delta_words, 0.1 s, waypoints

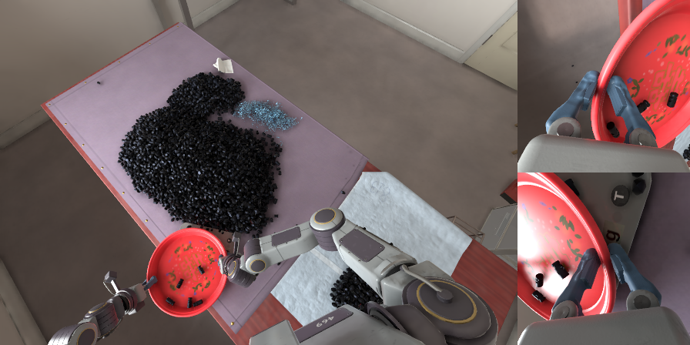R -117 808 5, -40 89 22, 91 35 23, 8. L -367 807 -71, 20 89 41, 88 -35 32, 9. Base. Camera 1572, 0 93 38, 100 0 0

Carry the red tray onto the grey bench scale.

R right 7 down 4 away 16 tipaway 1 tipright 1 close 8 L right 5 down 1 away 16 tipleft 1 close 9 B500500500
